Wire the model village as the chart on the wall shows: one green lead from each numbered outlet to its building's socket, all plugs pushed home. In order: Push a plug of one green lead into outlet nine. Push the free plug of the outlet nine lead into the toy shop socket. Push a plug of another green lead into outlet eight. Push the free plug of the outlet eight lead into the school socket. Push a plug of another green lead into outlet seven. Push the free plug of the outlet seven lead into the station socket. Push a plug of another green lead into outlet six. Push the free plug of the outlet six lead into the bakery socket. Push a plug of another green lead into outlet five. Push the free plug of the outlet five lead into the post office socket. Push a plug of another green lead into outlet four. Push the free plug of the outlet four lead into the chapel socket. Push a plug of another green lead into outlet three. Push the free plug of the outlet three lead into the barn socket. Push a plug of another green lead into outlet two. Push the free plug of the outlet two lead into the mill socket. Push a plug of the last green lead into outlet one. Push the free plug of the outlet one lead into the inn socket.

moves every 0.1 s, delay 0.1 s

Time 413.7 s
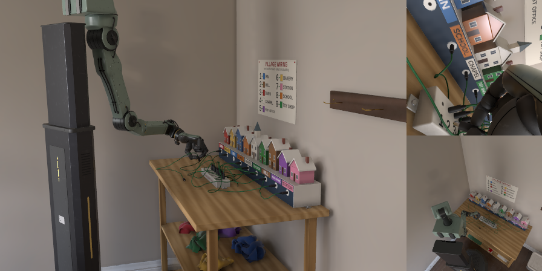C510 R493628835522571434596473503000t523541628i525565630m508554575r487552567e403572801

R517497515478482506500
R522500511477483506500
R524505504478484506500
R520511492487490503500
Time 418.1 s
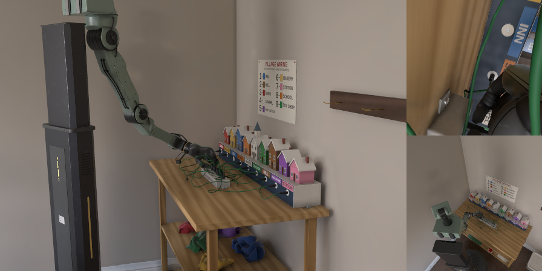C510 R507640834539540417591500542013t522534629i523580631m508553586r487550576e414566811

R499500503t500495500i500504499m500499504
R497498507
R495494517i500499500r500500501
R494489526
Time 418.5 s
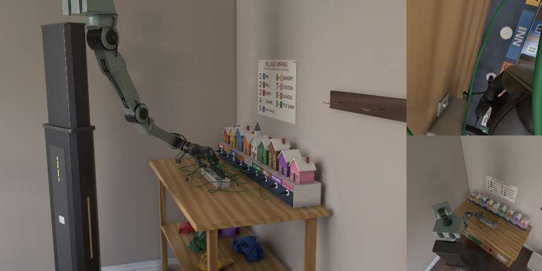C510 R506639838539540417591500542020t522529628i523584630m508552589r487548579e414564814

R497482527500499501500
R500480522500497503500
R498486509501495506500
R495494496501494508500
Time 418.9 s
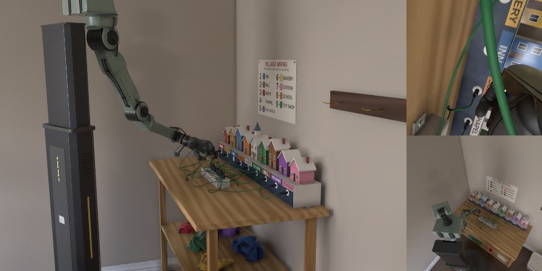C510 R505632848540543419588504546020t522529628i523583630m508552589r487548580e412565814

R494498490501493509500
R494498490502490510500
R493499489502489512500
R493499487502488513500
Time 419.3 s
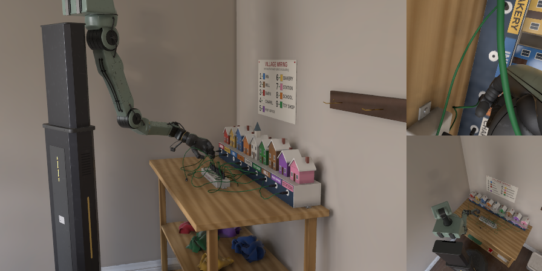C510 R502632843544552426579516559020t522529628i523583630m508552589r487548580e404572800

R493499486502486515500
R493500486502484517500
R493500486503484518500
R493500487503484518500
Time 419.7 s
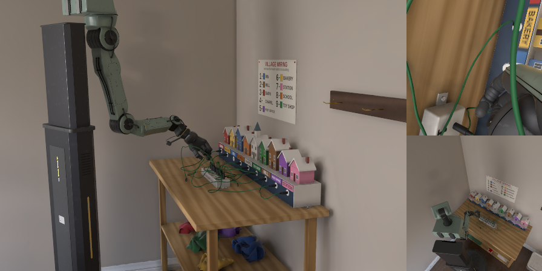C510 R499632838545566439557531576020t522529628i523583630m508552589r487548580e398575788

R494500487502483518500
R495500486502483520500
R495501485503482521500
R494501485503481522500
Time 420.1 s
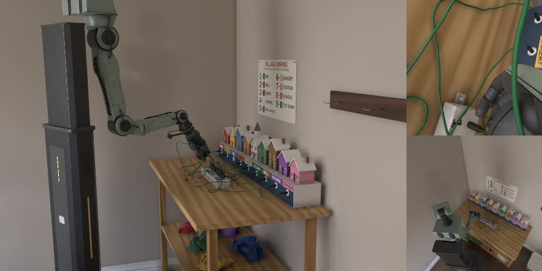C510 R496632833539580455524539589020t522529628i523583630m508552589r487548580e399575784

R494501485503480524500
R495502484503479525500
R495502484503479525500
R495502484502479525500
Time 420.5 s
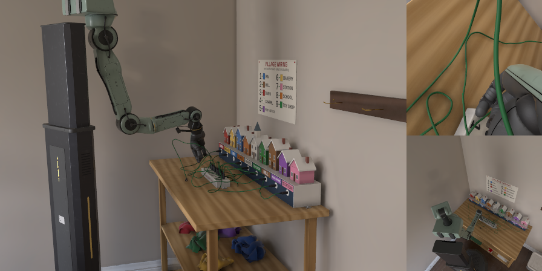C510 R492633827521593470481534592020t522529628i523583630m508552589r487548580e411573785

R495503483502480525500
R494504484502481524500
R494504485502483521500
R494504486501485518500
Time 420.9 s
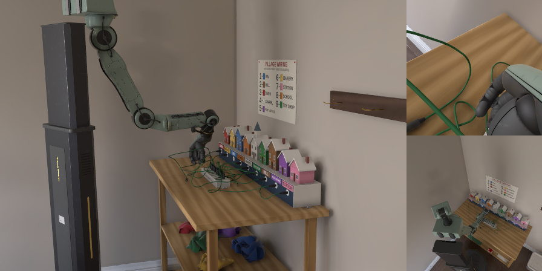C510 R488635821497597477445518582020t522529628i523583630m508552589r487548580e429566787

R495504487501486517500
R496507490501489514500
R496512491500491510500
R496513493500493508500
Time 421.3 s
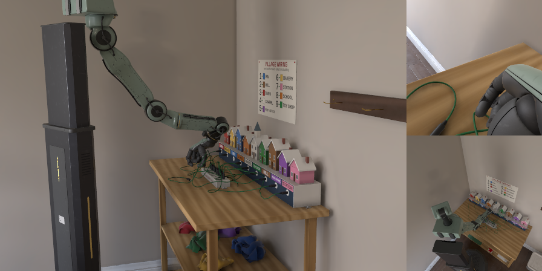C510 R486639816482596478429503570020t522529628i523583630m508552589r487548580e443557790

R498510496
R500507499
R500504500
hold
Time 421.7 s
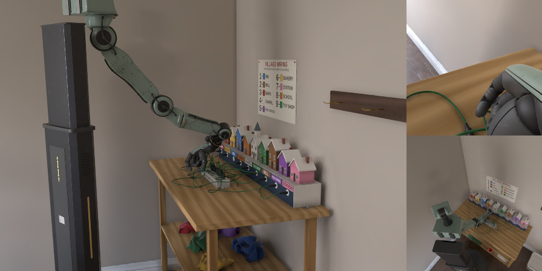C510 R485642815479595477427500569020t522529628i523583630m508552589r487548580e448554791

hold
hold
R500497500t500503500i500497500
R500493500500501500500t500505500i501495500
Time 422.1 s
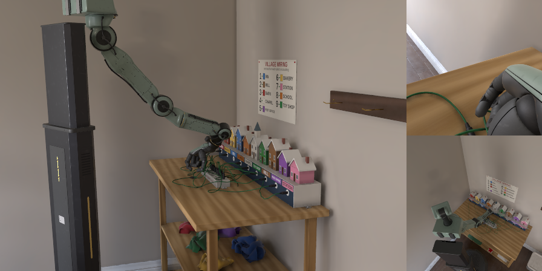C510 R485642815479595477427500569019t522530629i523583630m508552589r487548580e447554791

R499485500500505500500
R498479500500511500500i500497500
R497481498500520501500
R497485497500528502500t500498500
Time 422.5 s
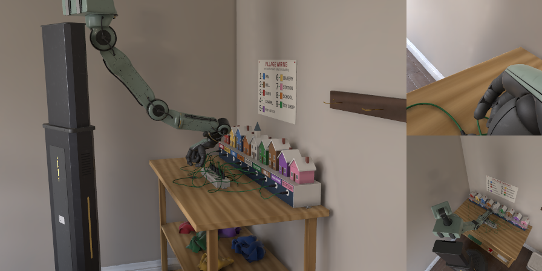C510 R484634815475595481440500580012t522534629i523578630m508552589r487548580e439560786

R497488497501531502500t500501499i501496499m500500499r500500499
R497489498501532501500t500499500i500499500m500500501r500501500
R496490498500532501500t500501500i500499500m500500501r500501500
R496491497501532502500t500501501i500502501m500500501r500500501
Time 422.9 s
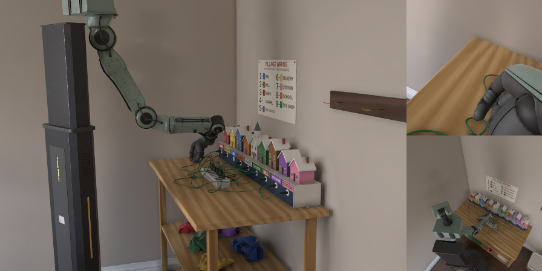C510 R483629815468595496484499599012t522534628i524577630m508552590r487549580e426568779

R496491497501533502500i500501500
R496491498501533501500
R495492498501532501500
R495492497500532501500
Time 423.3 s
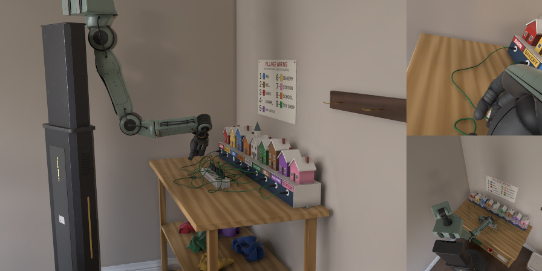C510 R481625814468594513533498594011t522535629i524578630m508552590r487549580e408574775

R495491498500532501500
R495491498501532501500
R494491498501532501500
R494491498500532501500
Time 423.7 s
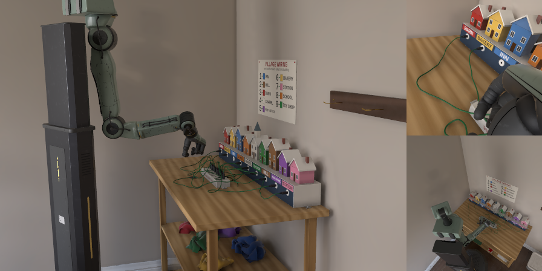C510 R479621814477593528574498568011t522535629i524578630m508552590r487549580e388577774

R494490499500532501500
R493490499500531501500
R493490499500528500500
R494491500500525500500
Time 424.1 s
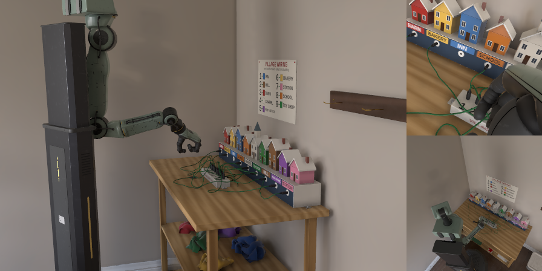C510 R477616814490593536596500527011t522535629i524578630m508552590r487549580e370576773

R497493500500517500500
R499496500500509500500
R499502500500507504500
R498506501500509508500
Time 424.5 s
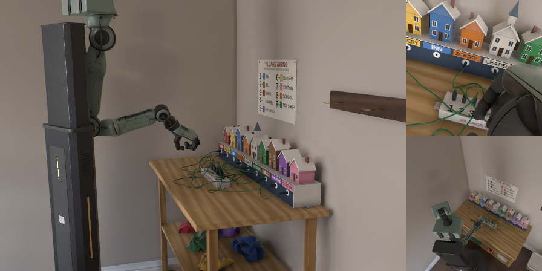C510 R476614814495593537600502508011t522535629i524578630m508552590r487549580e365575771

R499510502500514513500
R499514503499519518500
R499515503497523519500
R498514503495525517500
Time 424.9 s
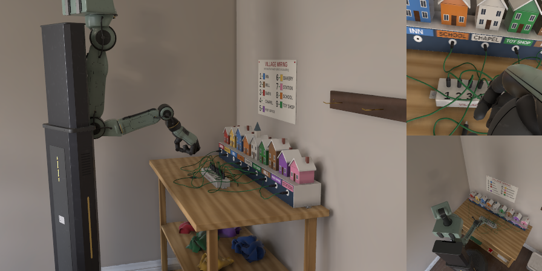C510 R475620815483590540594526480011t522535629i524578630m508552590r487549580e372576771

R498513503494527512500
R497512503492528509500
R495511503491529505500
R496511504490528500500
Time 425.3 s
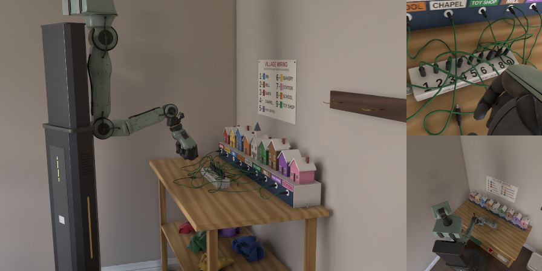C510 R473625816487592537572534440011t522535629i524578630m508552590r487549580e380577772

R495512504490527497500
R495511504491527493500
R495511504492526489500
R495512504493523487500
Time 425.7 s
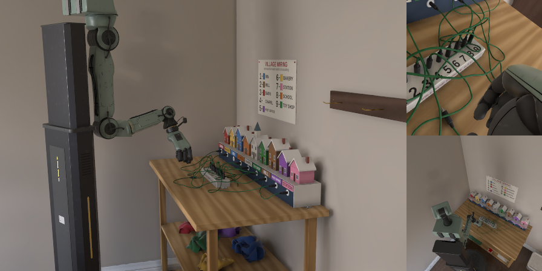C510 R472631817510596524544517412011t522535629i524578630m508552590r487549580e383577773

R494513504494521484500
R494514504495520482500
R495517503497516483500
R497520502498512486500
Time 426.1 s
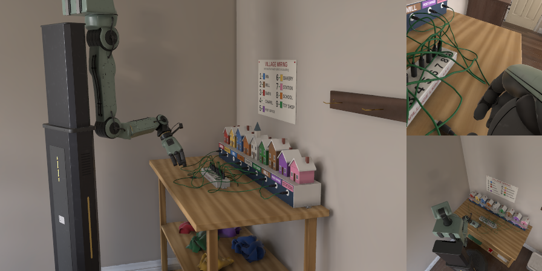C510 R471637818540591509518502402011t522535629i524578630m508552590r487549580e386577776

R498518501499507492500
R499512500
R500506500
hold
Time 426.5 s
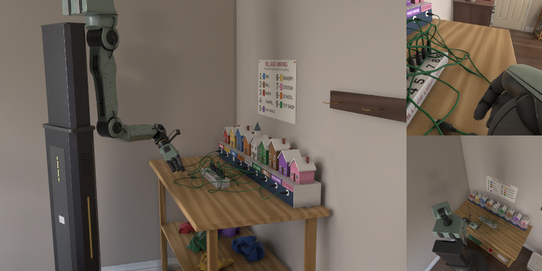C510 R471642818547588505512499401011t522535629i524578630m508552590r487549580e387577777

hold
R502505499501502500500
R505511498501504500500
R509516497500505501500
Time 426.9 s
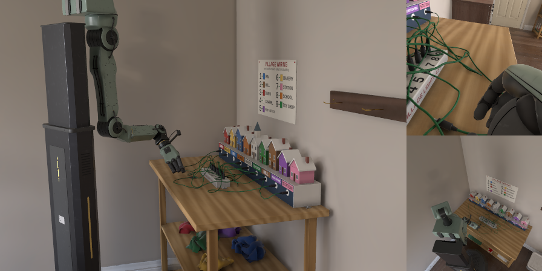C510 R472645818547588505509500400011t522535629i524578630m508552590r487549580e388577779

R514519498500505501500
R519516499500504500500
R521509500
R515503501
